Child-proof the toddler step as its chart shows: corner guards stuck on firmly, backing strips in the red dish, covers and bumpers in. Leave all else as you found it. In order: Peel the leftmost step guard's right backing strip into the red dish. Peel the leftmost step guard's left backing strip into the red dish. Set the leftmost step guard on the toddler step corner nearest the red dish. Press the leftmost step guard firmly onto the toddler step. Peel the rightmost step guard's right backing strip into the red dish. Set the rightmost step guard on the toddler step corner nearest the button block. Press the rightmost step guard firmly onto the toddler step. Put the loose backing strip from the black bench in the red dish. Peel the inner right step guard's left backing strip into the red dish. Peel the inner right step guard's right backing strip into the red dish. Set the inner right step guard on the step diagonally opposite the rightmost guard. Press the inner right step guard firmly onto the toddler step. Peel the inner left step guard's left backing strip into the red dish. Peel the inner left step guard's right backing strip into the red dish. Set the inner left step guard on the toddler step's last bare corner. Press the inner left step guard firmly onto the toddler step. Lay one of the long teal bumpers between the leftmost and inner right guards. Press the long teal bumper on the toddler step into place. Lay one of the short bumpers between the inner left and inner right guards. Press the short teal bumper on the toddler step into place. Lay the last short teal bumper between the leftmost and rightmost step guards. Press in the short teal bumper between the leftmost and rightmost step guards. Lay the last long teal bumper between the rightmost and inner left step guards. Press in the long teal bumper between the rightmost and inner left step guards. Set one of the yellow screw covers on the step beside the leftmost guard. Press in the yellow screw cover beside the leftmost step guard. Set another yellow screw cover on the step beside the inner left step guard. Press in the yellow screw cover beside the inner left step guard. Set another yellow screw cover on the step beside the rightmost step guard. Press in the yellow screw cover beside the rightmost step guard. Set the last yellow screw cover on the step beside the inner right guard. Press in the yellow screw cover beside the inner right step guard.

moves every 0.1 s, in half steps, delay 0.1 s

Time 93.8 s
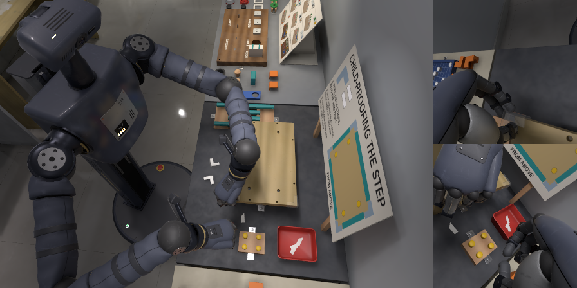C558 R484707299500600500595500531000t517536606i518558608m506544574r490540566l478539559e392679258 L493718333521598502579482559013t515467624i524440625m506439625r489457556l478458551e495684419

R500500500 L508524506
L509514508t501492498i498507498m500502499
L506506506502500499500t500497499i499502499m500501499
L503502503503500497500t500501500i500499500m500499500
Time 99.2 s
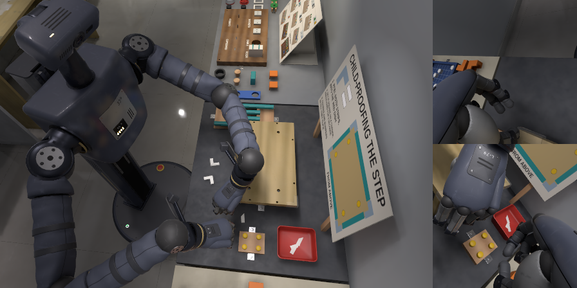C558 R483707299501600500595500531000t517536606i518558608m506544574r490540566l478539559e391679258 L489722329508600505578491562027t515474624i524432626m506432625r490459566l479461560e492687414

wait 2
Lt500504501
hold
Lt500505501
hold
Lt500504501
hold
Lt500504500
hold
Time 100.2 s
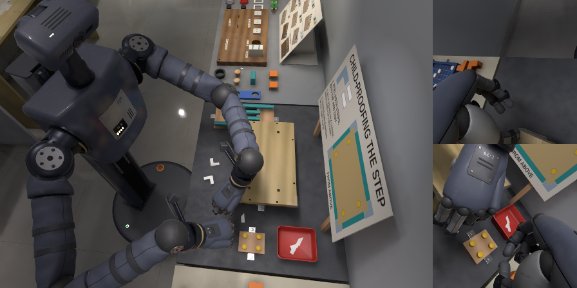C558 R483707299501600500595500531000t517536606i518558608m506544574r490540566l478539559e391679258 L489721329509600505578490561028t515474625i524432626m506432625r490459566l479461560e492687414

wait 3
Lt500504502
hold
hold
Lt500504503
hold
hold
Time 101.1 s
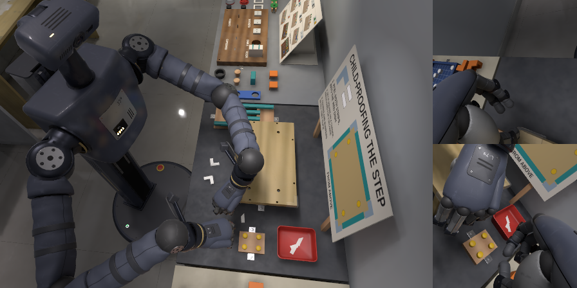C558 R483707299501600500595500531000t517536606i518558608m506544574r490540566l478539559e391679258 L489722329508600505578491561027t515474624i524432626m506432625r490459566l479461560e492687414

Lt499505502
hold
hold
hold
hold
hold
hold
hold
hold
Lt500505501
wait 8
L507532504
L505510503
L504484501t500505501
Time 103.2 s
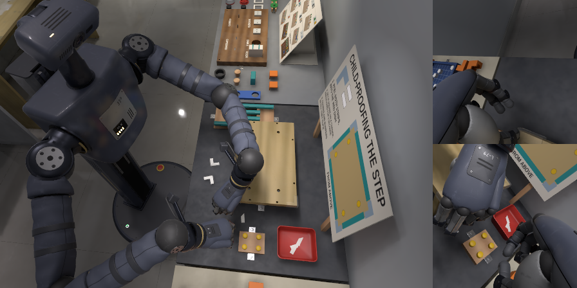C558 R483707299501600500595500531000t517536606i518558608m506544574r490540566l478539559e391679258 L489721329508600505578490561027t515474624i524432626m506432625r490459566l479461560e492687414

L502458501e509480503
L496442501t500499500e511470501
L494448502t500497499
L498470499t500496499
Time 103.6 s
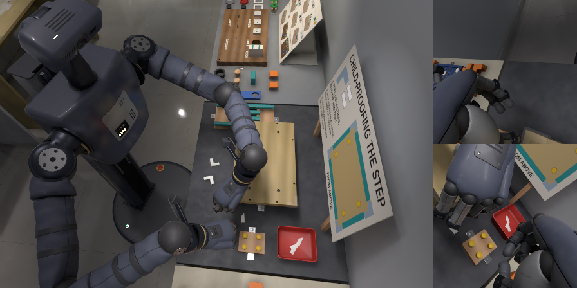C558 R484707299500600500595500531000t517536606i518558608m506544574r490540566l478539559e392679258 L490714329506600505578493562032t515478625i524432626m506432625r490459566l479461560e493683414

hold
hold
hold
hold
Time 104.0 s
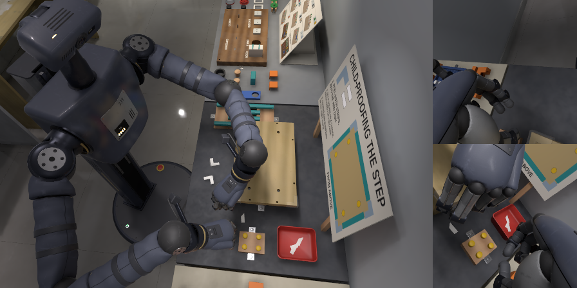C558 R484707298500600500595500531000t517536606i518558608m506544574r490540566l478539559e391679258 L489710329505600504578493562028t515475624i524432626m506432625r490459566l479461560e494681413

Lt515494500i501490501m500495502r500501501
Lt539476492i502467498m500478505r500500517l500501506
Lt550457477i503442485m500445498r496474548l497493529
Lt537443462i502439473m498432484r493422546l488459544
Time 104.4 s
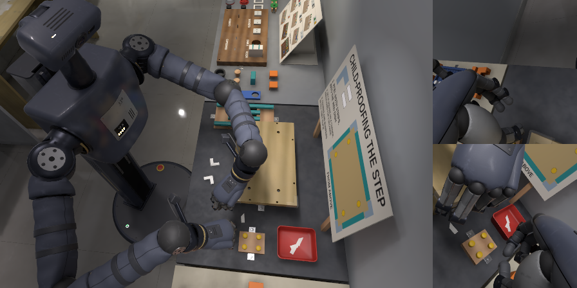C558 R484707299500600500595500531000t517536606i518558608m506544574r490540566l478539559e391679258 L489710329505600504578493562031t531468624i525420627m506425628r490461570l479461561e494681413

Lt504441455i500460477m498446478r493402517l480423523
Lm498472482r496424488l481428500
Lt491482485i500493493m499489491l493458485
Lt493494497i501496495m500493494r500490491l500486490
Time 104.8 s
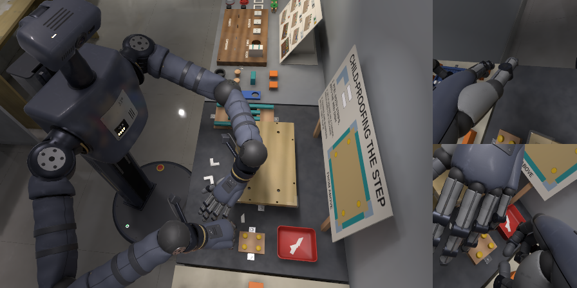C558 R484707299500600500595500531000t517536606i518558608m506544574r490540566l478539559e391679258 L489710329505600504578493562029t563402578i526360602m505356610r483368609l460394598e494681413

L498498501500498500500m500495495r500494493l502493494
L484486501502488499500i500499498m500495495r500495495l501495495
L463476501503474497500
L439482500506452494500
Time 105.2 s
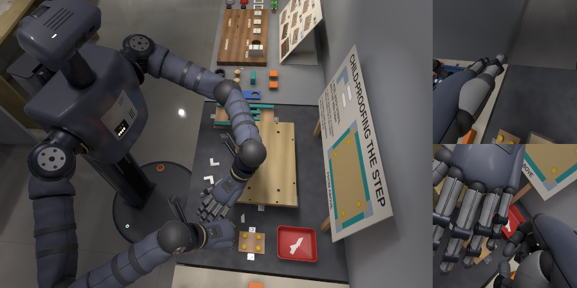C558 R484707299500600500595500531000t517536606i518558608m506544574r490540566l478539559e391679258 L488709329505600505576493564029t556396575i527357597m504348603r482356598l460378587e494681414

L423498501510432493500
L423512501510422493500
L430522498510420493500
L441530497511418495500
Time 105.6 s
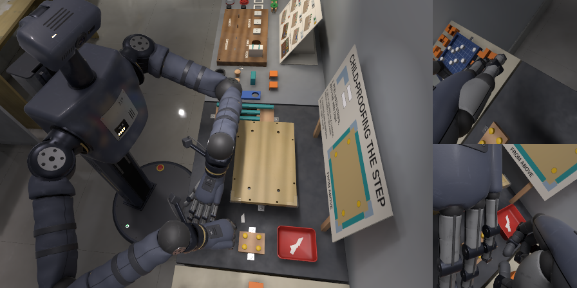C558 R484707299500600500595500531000t517536606i518558608m506544574r490540566l478539559e391679258 L474708329507599514541485590030t556396575i527357597m504346602r482355597l460378585e494683417

L451534496511418495500
L461540495510418493500
L471544494510418493500
L479546494510420493500e479500452
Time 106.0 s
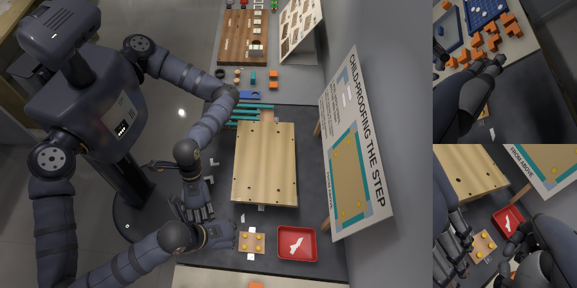C558 R484707299500600500595500531000t517536606i518558608m506544574r490540566l478539559e391679258 L463715329500597524483476596030t556396575i527357597m504346602r482355597l460378585e491685411

L489550493510420493500e487476452
L501554491512420492500e491458450
L510556491512418492500e489454449
L522560491510418493500e477484453
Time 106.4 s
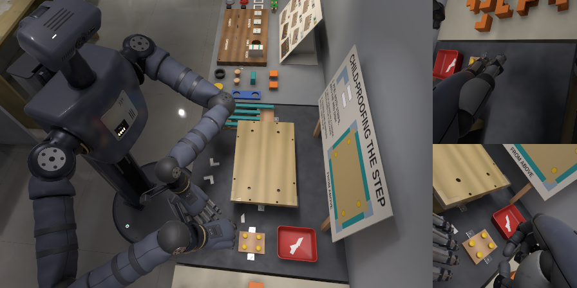C558 R484707299500600500595500531000t517536606i518558608m506544574r490540566l478539559e391679258 L460726328490595529432472567030t556396575i527357597m504346602r482355597l460378585e488682401

L534564489510420491500e467518462
L549572489510422493500e460536466
L561572488510426493500e459534469
L562560489506446494500e470520476
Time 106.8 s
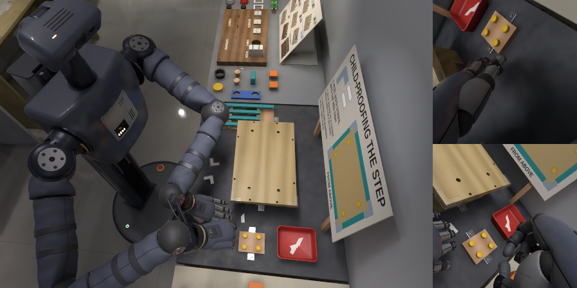C558 R484707299500600500595500531000t517536606i518558608m506544574r490540566l478539559e391679258 L466740325478594527405473515030t556396575i527357597m504346602r482355597l460378585e481683392

L552542492503468495500
L530522497501486498500
hold
L500500500
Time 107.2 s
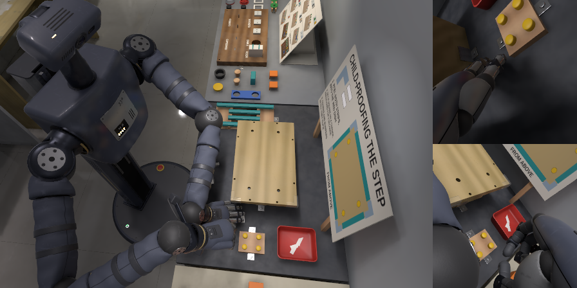C558 R484707298500600500595500531000t517536606i518558608m506544574r490540566l478539559e391679258 L477749324473593524404476486030t556396575i527357597m504346602r482355597l460378585e477686388

hold
L500502500
L501516502
L501530504
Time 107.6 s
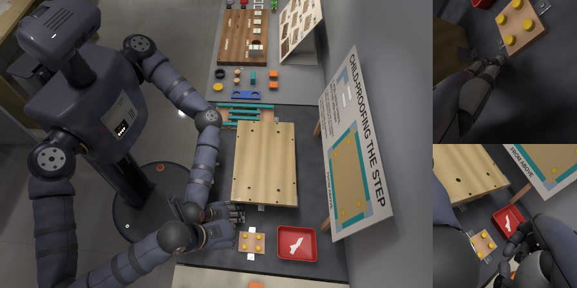C558 R484707299500600500595500531000t517536606i518558608m506544574r490540566l478539559e391679258 L477749324474593524404476486030t556396575i527357597m504346602r482355597l460378585e477686388

L501530504
L501520502
L500510500
hold
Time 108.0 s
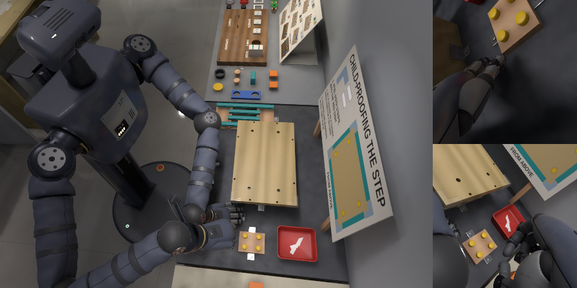C558 R484707299500600500595500531000t517536606i518558608m506544574r490540566l478539559e391679258 L477755324474593524404476487030t556396575i527357597m504346601r482355597l460378585e475689388

Li500501501
Lm501501501
hold
L500502500i501501502
L496504501i501500501m501501502
L485504505
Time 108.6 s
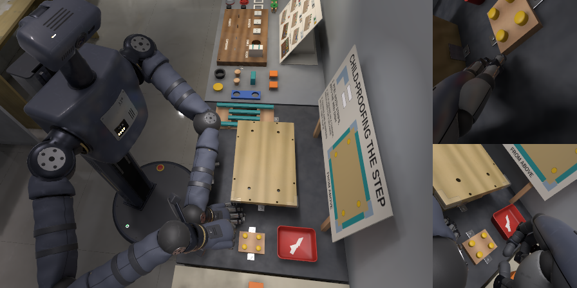C558 R484707299500600500595500531000t517536606i518558608m506544574r490540566l478539559e391679258 L477755324474594524404477486030t556396575i526357597m504346601r482355597l460378585e475689388

L473502508i501500500
L467504510i500501501m501503503
L466504511499502502500i500499499m501503503
L470504511499506502500i500501500
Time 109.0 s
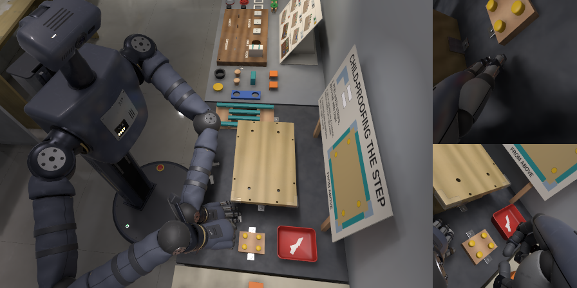C558 R484707299500600500595500531000t517536606i518558608m506544574r490540566l478539559e391679258 L471755326475594524403478487031t556396575i527355596m504345600r482355597l460378585e475691389

L478504511501508502500i500502501
L485504511501508502500i500500499
L487506512501508504500i500501502m501504504
L491504511501510504500i500500501
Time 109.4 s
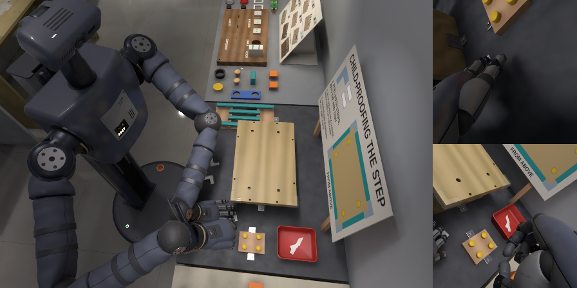C558 R484707299500600500595500531000t517536606i518558608m506544574r490540566l478539559e391679258 L468756328477594525403478492031t556396575i527356595m504345600r482355597l460378585e475692390

L493504511499510504500i500502502m501505505
L491506511499508504500i500502503m501504505
L491506511501508504500i500503503m501504505
L491506511501510504500
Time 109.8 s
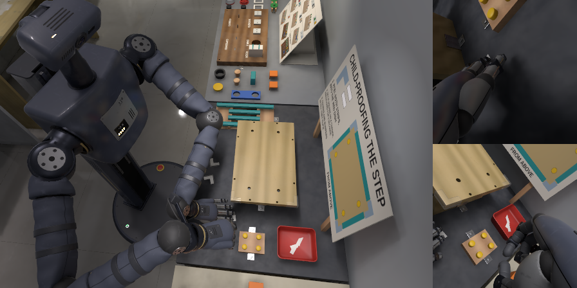C558 R484707299500600500595500531000t517536606i518558608m506544574r490540566l478539559e391679258 L467756330479594526402478499032t556396575i527355595m504344599r482355597l460378585e477692393

L491504511499510504500i500502502m501506507
L491504511499508504500i500503504m501506507
L491506511502508506500m501507508
L491506511502510506500
